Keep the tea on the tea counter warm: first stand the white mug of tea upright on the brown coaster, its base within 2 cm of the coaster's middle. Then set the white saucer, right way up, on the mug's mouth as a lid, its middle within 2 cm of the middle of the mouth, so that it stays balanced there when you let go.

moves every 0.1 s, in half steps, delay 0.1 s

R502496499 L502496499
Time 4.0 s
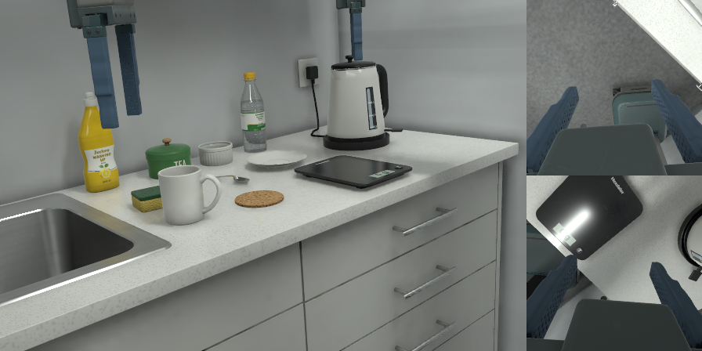C515 R548527581500600501509500600080e566464563 L454527420500600500510500600080e479464416

R502500499 L502500499
R502512499e500514500 L502510499e500514500
R502526499e500528500 L502526499e500528500
R502540499e500540500 L502540499e500540500
R502552499e500546500 L502550499e500546500
R503556497e500546500 L503556497e500546500
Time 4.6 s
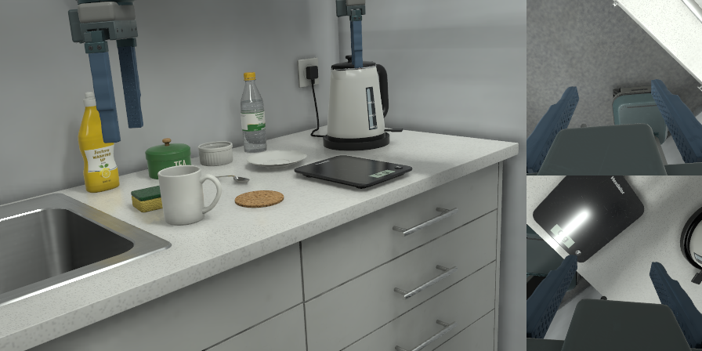C515 R548533581500600500509500600080e566470563 L454533420500600500510500600080e479470416

R503556497e500546500 L504556499e500546500
R502556499e500546500 L503556500e500546500
R502554499e498546501 L502554499e498546501
R502554499e500546500 L502554499e499546498
R502556499e500546500 L502556499e500546500
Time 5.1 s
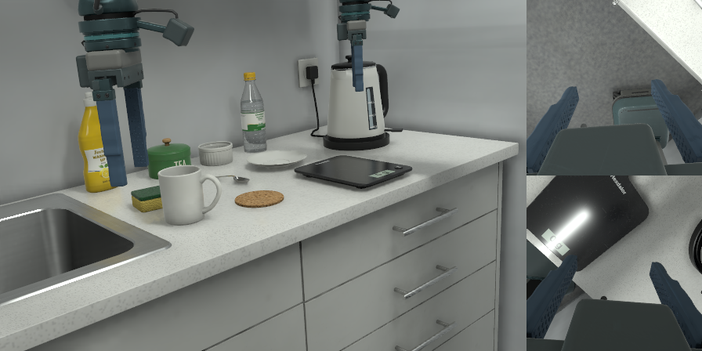C515 R548545581500600500509500600080e566482563 L454545420500600500510500600080e479482417

R503554500e500546500 L502554499e500546500
R503554500e500546500 L502554499e500546500
R502550499e500546500 L502548499e500546500
R502538499e500540500 L502538499e500540500
R503520497e500522500 Le500522500
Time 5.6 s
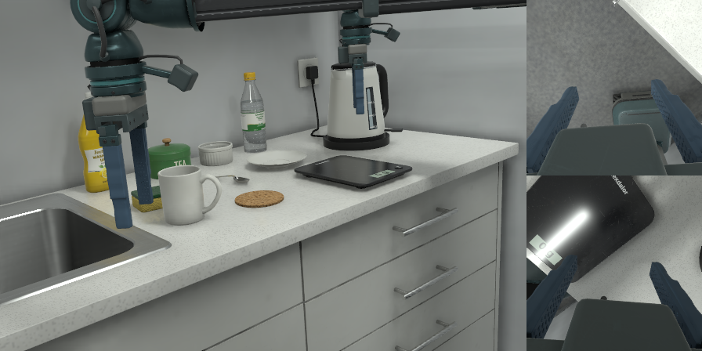C515 R548558581500600500509500600080e566495563 L454558420500600500510500600080e479495416

Re500506500 L503502497
hold
R502496499
hold
R500496500500500500460 L501496502500500500470
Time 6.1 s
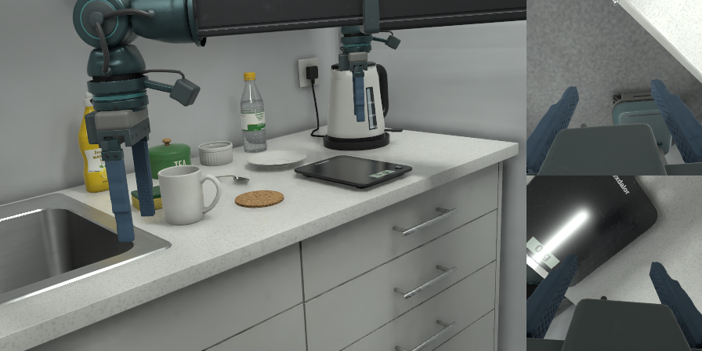C515 R548561581500600500509500600080e566498563 L454561420500600500510500600080e479498416

R497496503498506504460 L504496515
R491496508496514511460 L507496533
R481494518491528520500 L512496565
R470490527486540527500 L515496594500502500500
R462484532483550532465 L519496617
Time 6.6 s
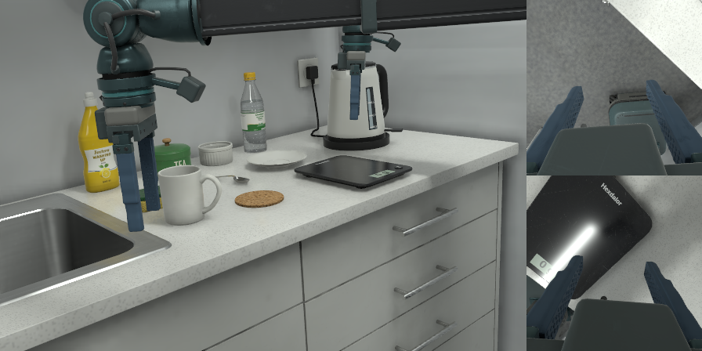C515 R545560584489599497523506597060e568498566 L456561430500600500510500600062e480498423

R460478533480554535500 L521496626
R460470533475556536500 L522496630501502502500
R460464533473556536500 L522496630
R460458533471556534500 L522496630
R462454532470554533500 L521496628
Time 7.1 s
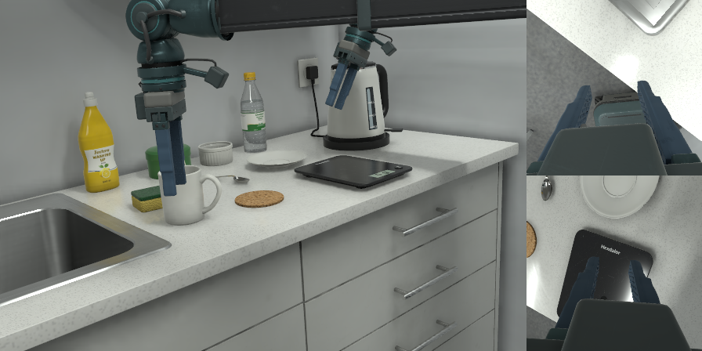C515 R533553594453588490562541567032e577498580 L462561467500600500511500599050e485498457

R460450530467552532500 L521496628502502499500
R460446530467552532500 L521496628
R463444531466550531500 L520496624500502500500
R468444527466544531500 L519496617501502502500
R473452520472536526500 L515496594
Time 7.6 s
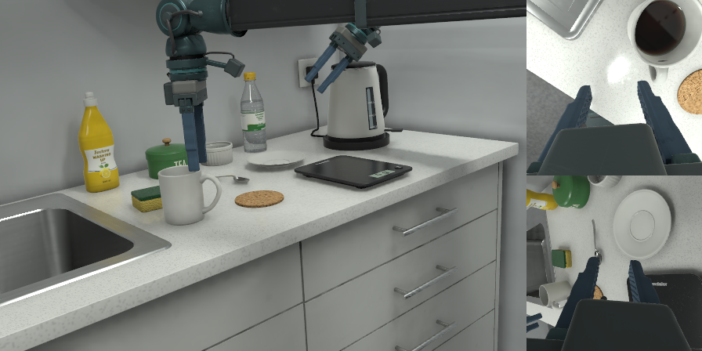C515 R524542602428570493567571523032e581498584 L466561497500600499513501599050e487498481

R480462514478526518500 L512496565
R489476506488514510500 L508496535
hold
hold
hold
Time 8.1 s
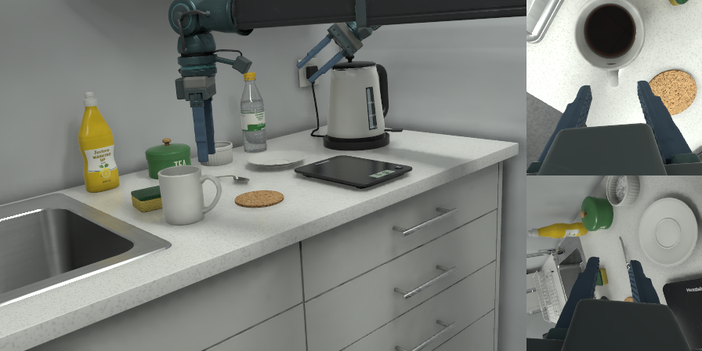C515 R520536605420560496560580502032e583498586 L468561510500600500513500599050e489498495

hold
L502496499
R502502499 L502502499
R502514499e500518500 L502514499e498518501
R502532499e500534500 L502532499e498534501
R502546496e497544500 L502548499e498544501
R502556496e494548499 L503556497e498548501
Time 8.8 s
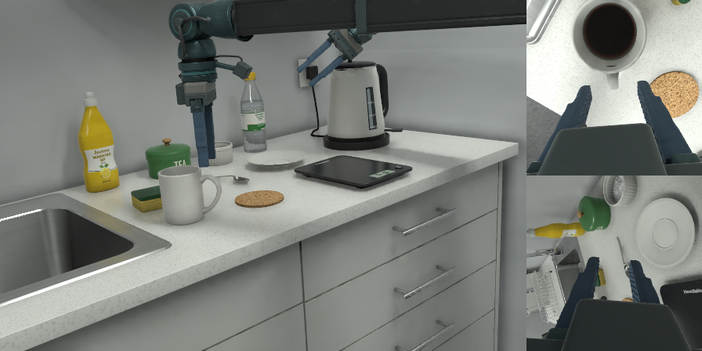C515 R520541605420560496560580503032e583504586 L468566510500600500513500599050e489504495

R503554497e496546498 L502556496e500546500
R502548499e498546501 L502554496e498546501
R502546499e500546500 L502554499e498546501
R503542497e502546499 L502550499e498546501
R503530497e504542499 L502538499e498542501
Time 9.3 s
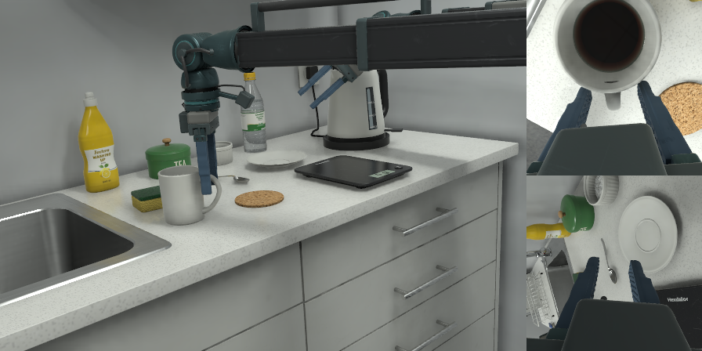C515 R520553605421562496561579503032e582514586 L468577510500600500513500599050e489514495

hold
hold
hold
hold
hold
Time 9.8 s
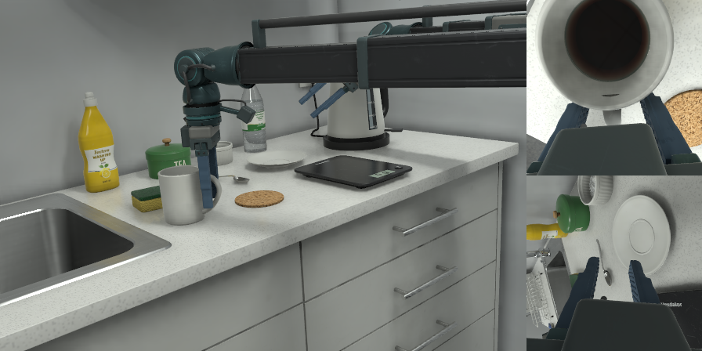C515 R520557605420560496560580503032e583519586 L468582510500600500513500599050e489519495

L510498497500502500460
L518496493499502498460
L516496494499502498460
hold
L502498499501500502464
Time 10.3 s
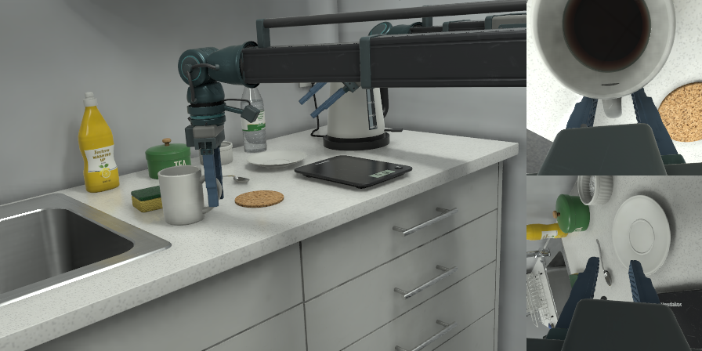C515 R520557605420560496560580503032e583519586 L470582509501600499514500599029e491519495

L500498497
L502496496500500500500
hold
hold
hold
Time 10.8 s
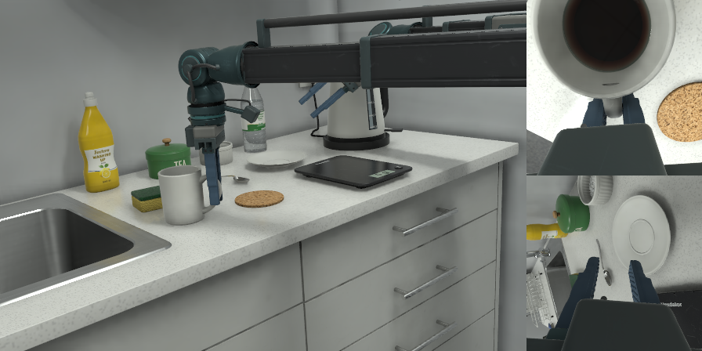C515 R520557605420560496560580503032e583519586 L470582509500600500514500599014e491519495

hold
hold
L502496499
R502486499e500490500 L502488499e498490501
R502472499e500476500 L502472499e498476501
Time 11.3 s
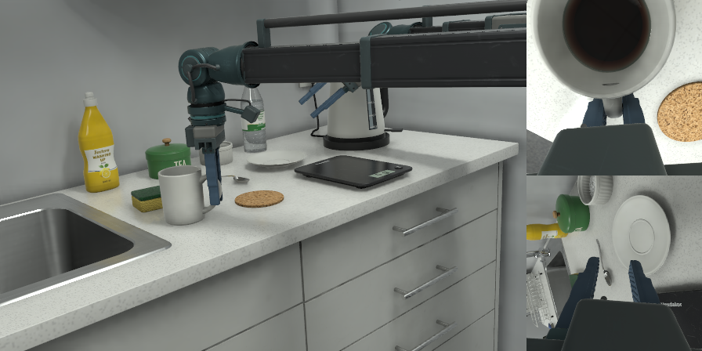C515 R520557605420560496560580503032e583519586 L470582509500600500514500599014e491519494

R503462497e500466500 L500462497e500466500
R505464496e500470500 L502466499e503470500
L502478499
L502490499
L502496499501500504500
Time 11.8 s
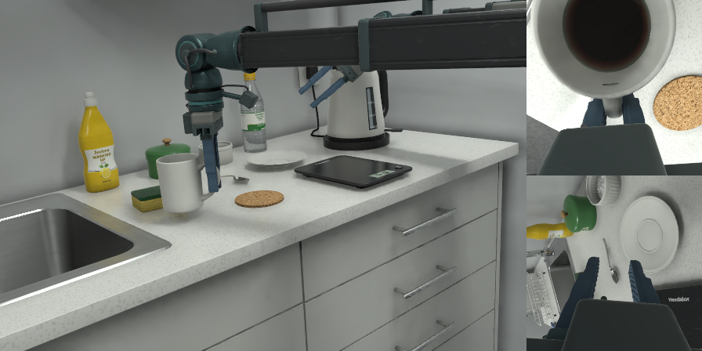C515 R520551605420560496560580503032e583513586 L470576509501600499514500599014e491513495

R500496497
L503494497
L503494497
L510494502
L518494509
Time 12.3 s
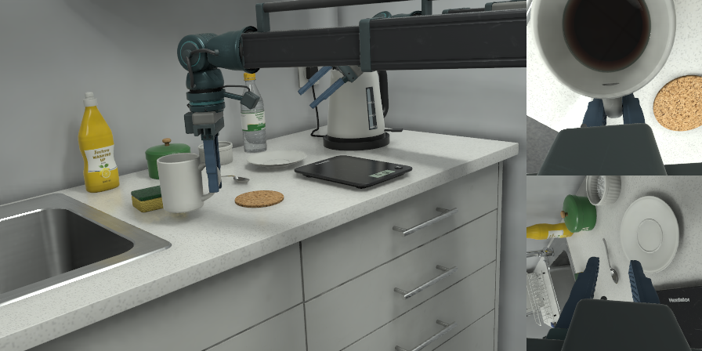C515 R520551605420560496560580503032e583513586 L471576509500600500514500599014e491513495

L532494517
L545494523
L558494532
L566494539
L569494539
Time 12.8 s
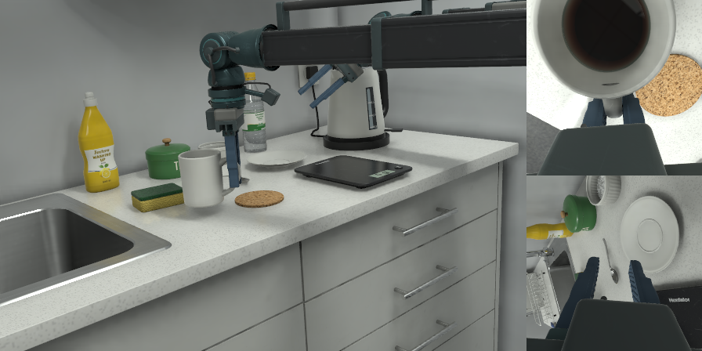C515 R520551605420560496560580503032e583513586 L481576516500600500514500599014e500513499

L569494539
L569494539
L566494539
L561494535
L551494528
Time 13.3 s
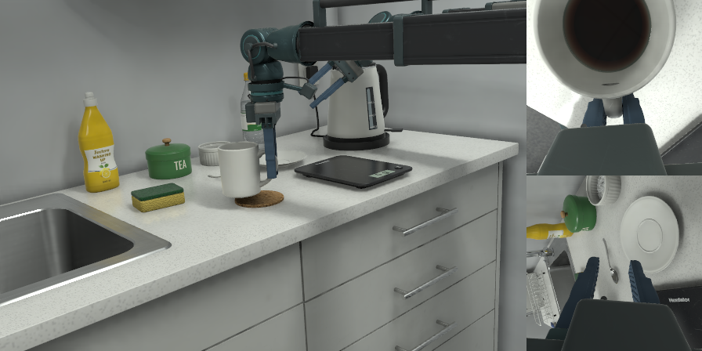C515 R520551605420560496560580503032e583513586 L500576527500600500514500599014e519513510

L538494521
L526494512
L512494505
hold
hold
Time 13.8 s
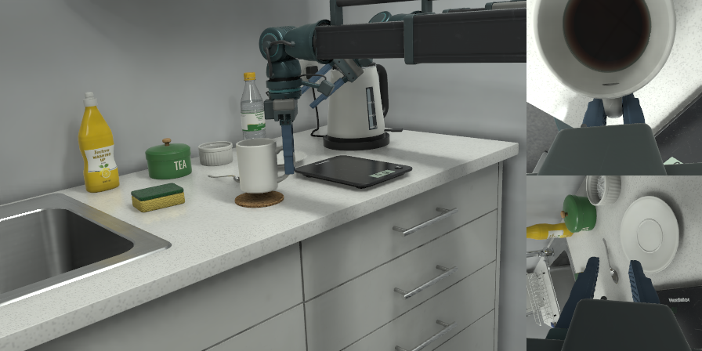C515 R520551605420560496560580503032e583513586 L506576531500600500514500599014e524513512

hold
R503500497e501506502 L502500499e500506500
R503510497e501518502 L502510499e502518499
R503522497e501528502 L502522499e502528499
R502522499e500528500 L502522496e502528499
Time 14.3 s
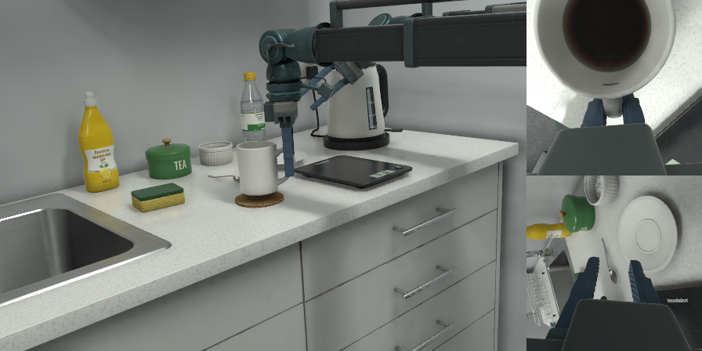C515 R520553605420560496560580503032e583514585 L506578531500600500514500599014e523514513

R502512499e500518500 L502510496e502518499
Re500506500 Le500506500
L502496499
hold
hold
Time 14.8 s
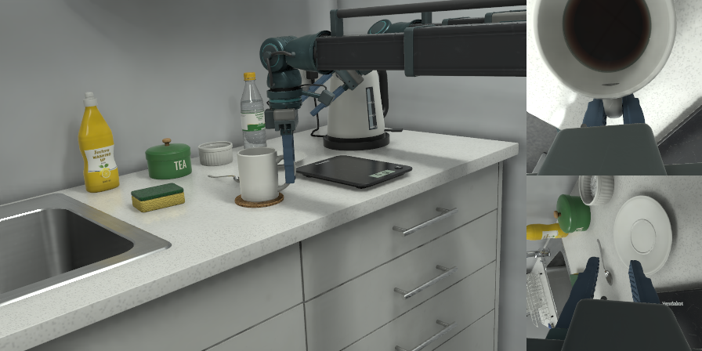C515 R520556605420561496560580503032e583518586 L506581531500600500514500599014e524518512

L502498499500500500518
hold
hold
hold
hold
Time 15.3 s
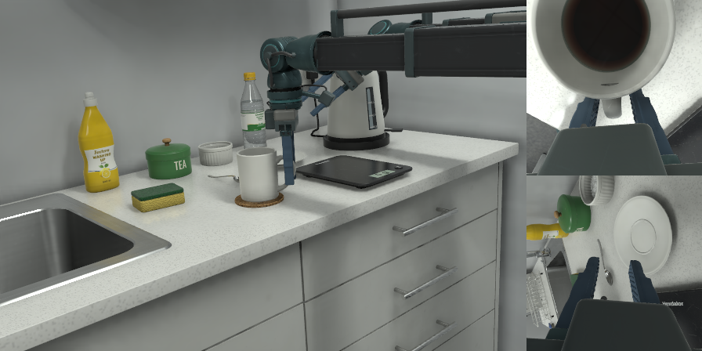C515 R520556605420560496560580503032e583518586 L506581531500600500514500599032e524518512

hold
L503498497
L519498495
L542498491
L573496481501498502500
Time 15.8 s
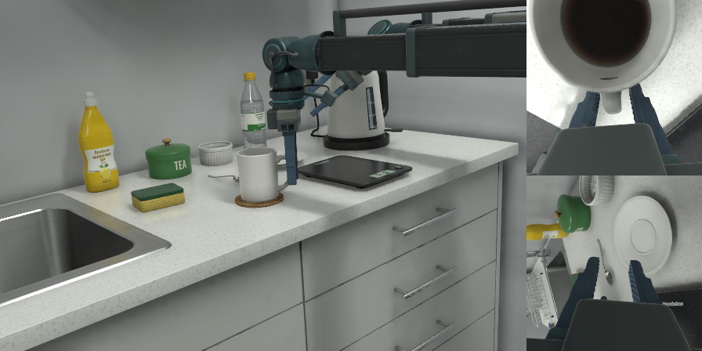C515 R520556605420560496560580503032e583518586 L508581530500600500514500599032e525518512

L596496472501496502500
L606498449500494500500
L601498424
L578498399502496499500
L552498384502494499500
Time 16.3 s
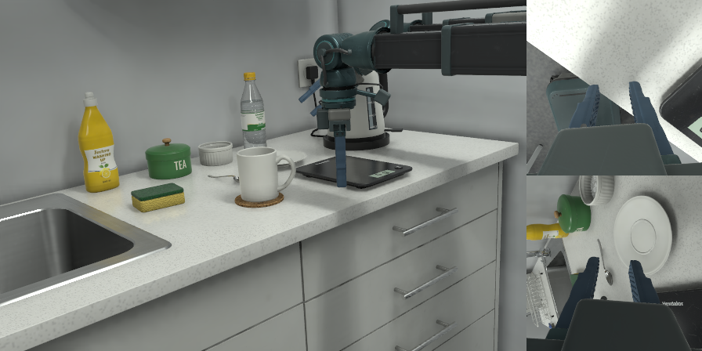C515 R520556605420560496560580503032e583518586 L534581514499600500510500599032e551518495

L530498379500494500500
L516498385
L509498407499498498500
L505498434499498498500
L503498466
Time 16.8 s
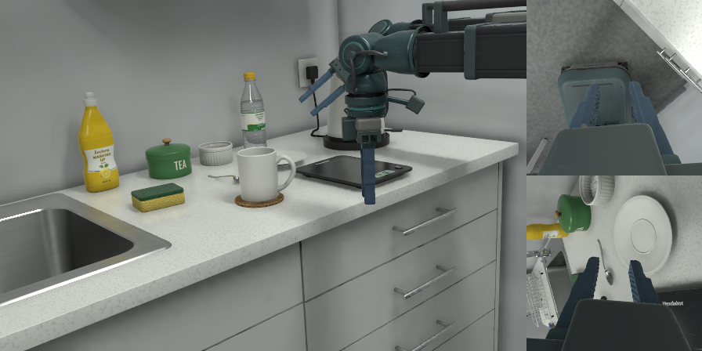C515 R520556605420560496560580503032e583518586 L538581490500600500507500600032e556518474

hold
L500498497
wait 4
L503498497
hold
L502498496
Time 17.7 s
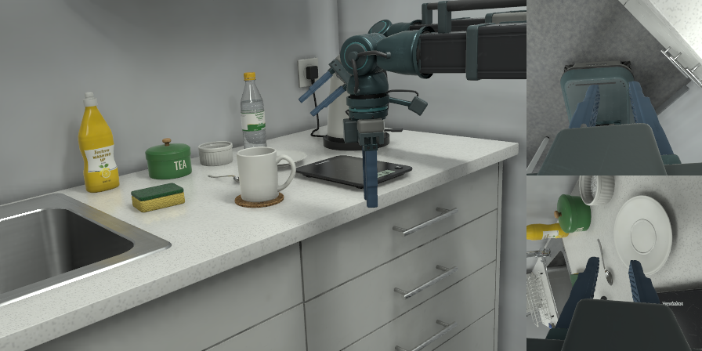C515 R520556605420560496560580503032e583518586 L538581487500600500507500600032e557518471

hold
hold
R502500496 L502502499
R502510496e502516499 L502512499e500516500
R502526499e500530500 L502528499e500530500
R502542499e497540500 L500544497e500540500
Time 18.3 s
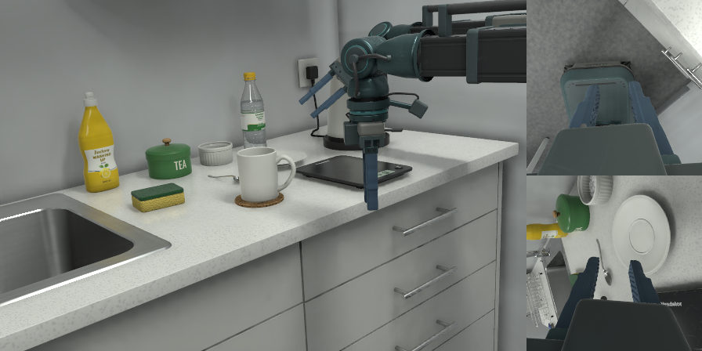C515 R520558605420560496560580503032e583519586 L538583487500600500507500600032e557519471

R502554499e494546499 L500556497e500546500
R500554497e496546498 L502556499e502546499
R500550497e497546500 L502556499e502546499
R503548497e500546500 L502556499e502546499
R503544497e502546499 L502552496e502546499
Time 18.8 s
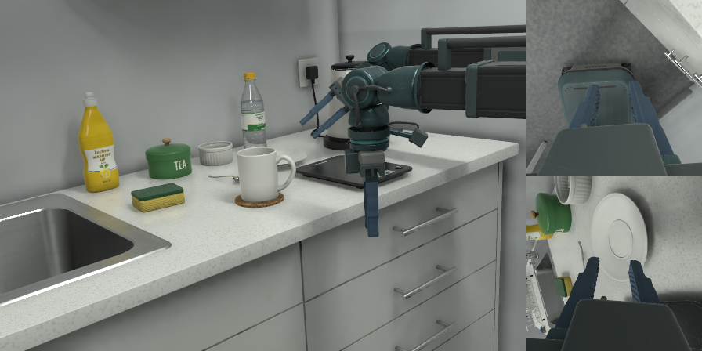C515 R520572605421562496561579503032e582534586 L538596487500600500507500600032e557534471

R502534499e504546499 L502544496e502546499
R502518499e504528499 L502526499e502528499
hold
hold
hold
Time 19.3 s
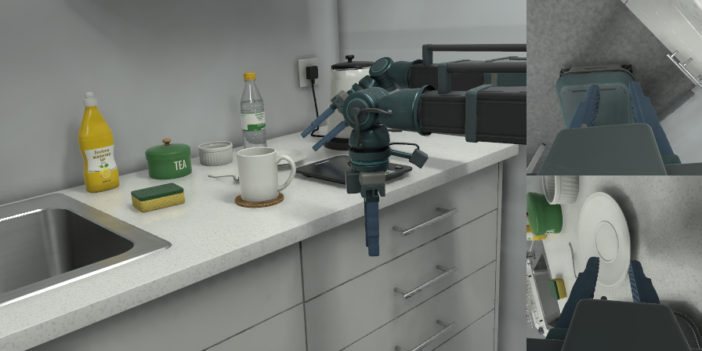C515 R520578605420560496560580503032e583540586 L538602487500600500507500600032e557540471

hold
R497502497500500497500
R495508497501500494500
R492514496501500489500
R492520496501500486500
R489522496500500484500
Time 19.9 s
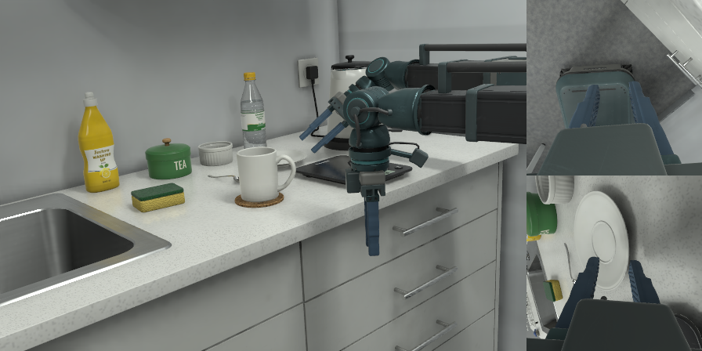C515 R519580605423564497563577503032e580540586 L538602487500600500507500600032e557540471

R486520496501500486500
R482514497501500489500
R481506495
R481500495500500497500
R486498496
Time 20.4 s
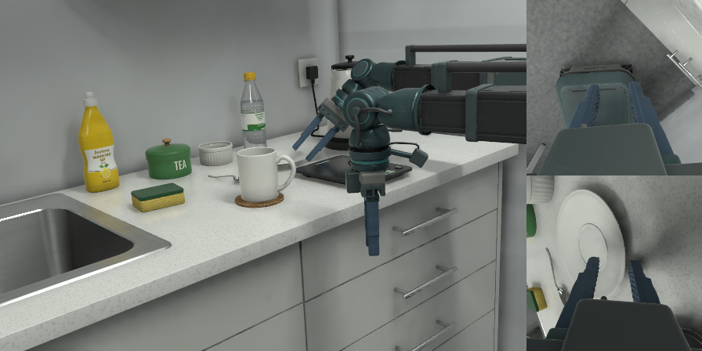C515 R514585604430571497571570503032e572540586 L538602487500600500507500600032e557540471

R493496498
hold
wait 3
R500496497500500500468
hold
hold
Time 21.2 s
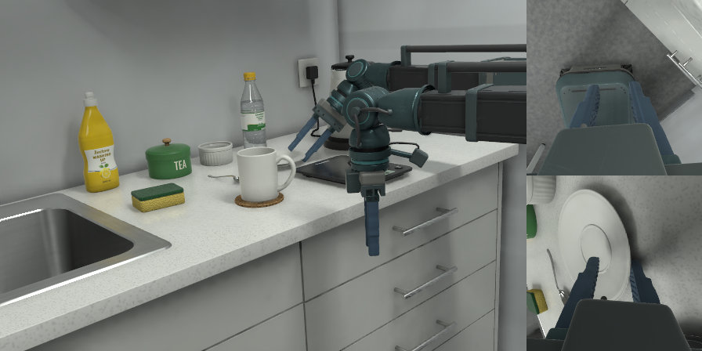C515 R512585604430572497572570503033e570540586 L538602487500600500507500600032e557540471

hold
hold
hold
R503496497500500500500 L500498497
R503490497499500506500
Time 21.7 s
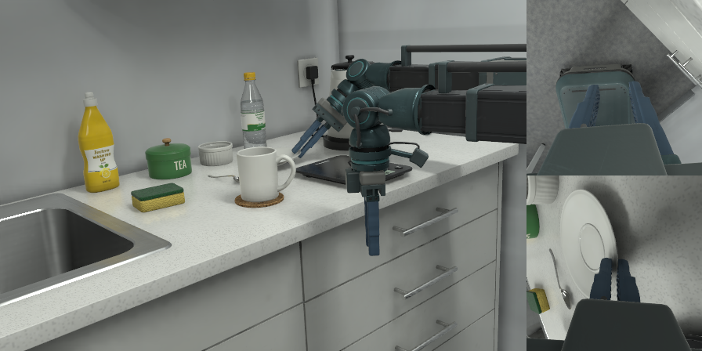C515 R512584604429571497570571503005e571540586 L538602487500600500507500600032e557540471

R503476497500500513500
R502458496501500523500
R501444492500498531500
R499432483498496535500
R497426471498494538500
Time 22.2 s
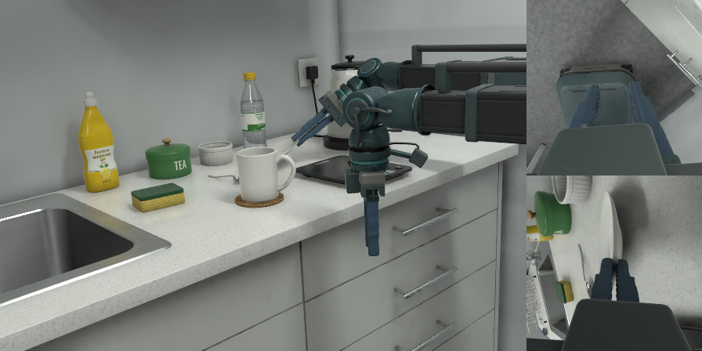C515 R512575603417555496555583503005e576540585 L538602487500600500507500600032e557540470

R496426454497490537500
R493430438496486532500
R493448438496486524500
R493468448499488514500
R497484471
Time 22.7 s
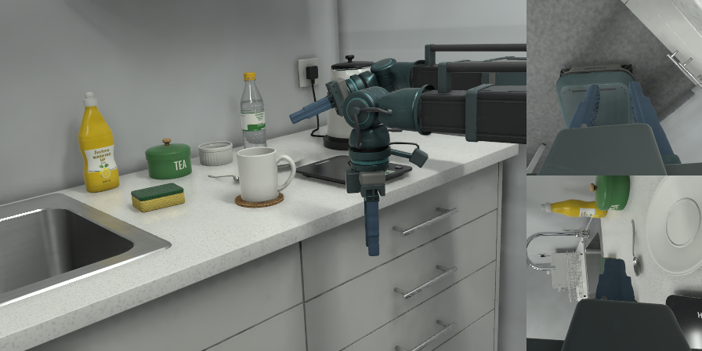C515 R510560591406532486531595504000e582540579 L538602487500600500507500600032e557540470

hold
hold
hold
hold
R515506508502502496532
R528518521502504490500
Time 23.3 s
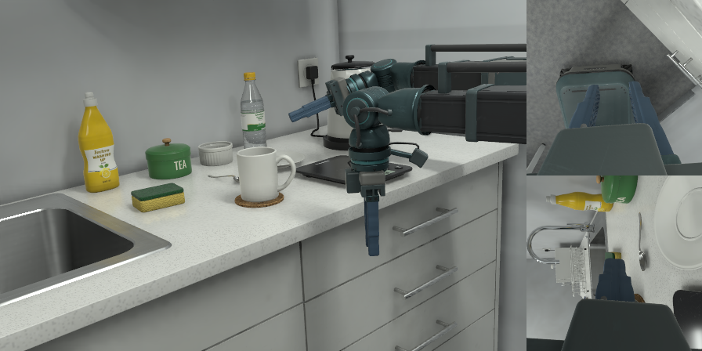C515 R509559589406530484530595505000e582540578 L538602487500600500507500600032e557540470

R542532535502506483500
R547544544504508476500
R541552544505510472500
R529554535504510471500
R511552522503510472500
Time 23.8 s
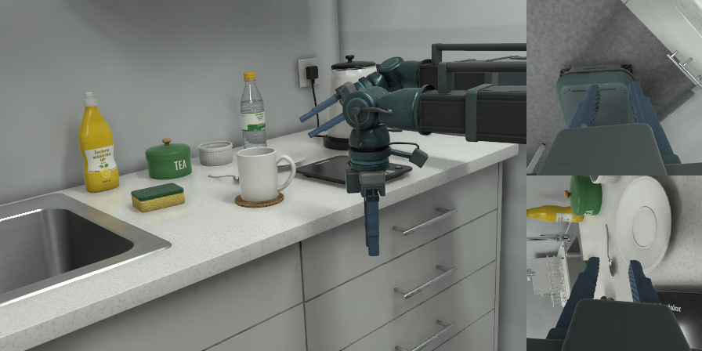C515 R519568598411545490545589505032e587540582 L538602487500600500507500600032e557540470

R496546511503510472500
R488538502501506476500
R487532497502502480500
R487526497502500483500
R487522497503500485500
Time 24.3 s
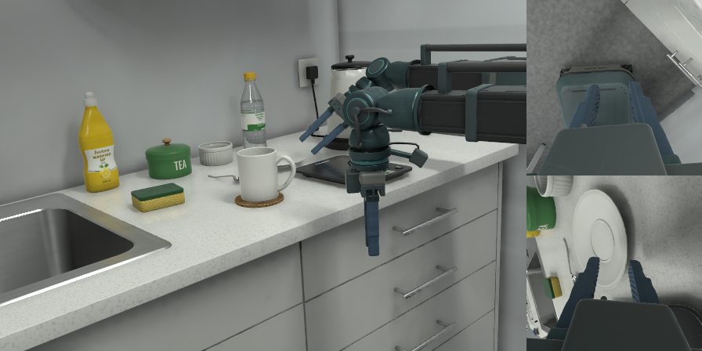C515 R518581601425566496565576503032e578540583 L538602487500600500507500600032e557540471

R487516497501500489500
R483510496501500492500
R479504497501500494500
R479500497
R487498497
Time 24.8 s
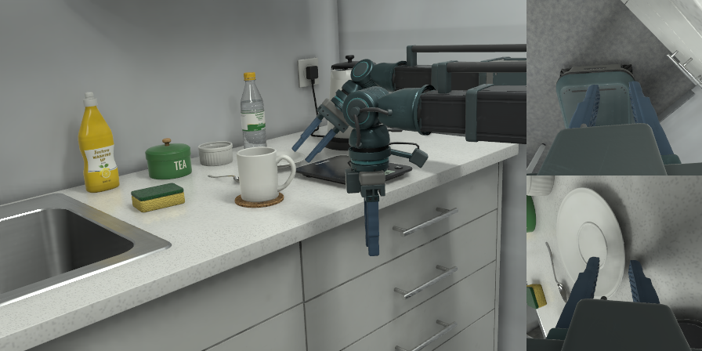C515 R514585601430571497571570503032e572540583 L538602487500600500507500600032e557540470

hold
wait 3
R502496499500500500468
hold
hold
hold
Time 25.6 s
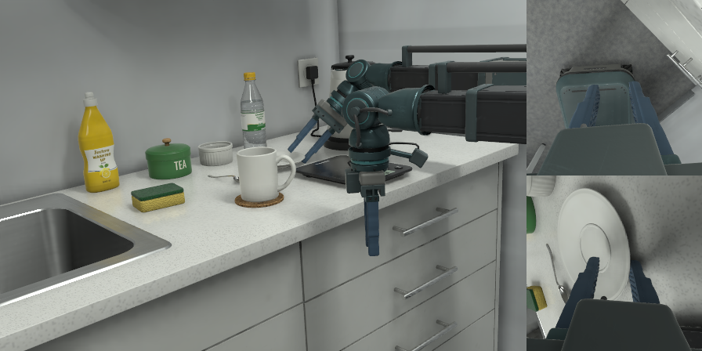C515 R512585601431572497572570503022e570540583 L538602487500600500507500600032e557540470

hold
hold
R502496496500500500500
R502488496499500506500
R502476496499500514500
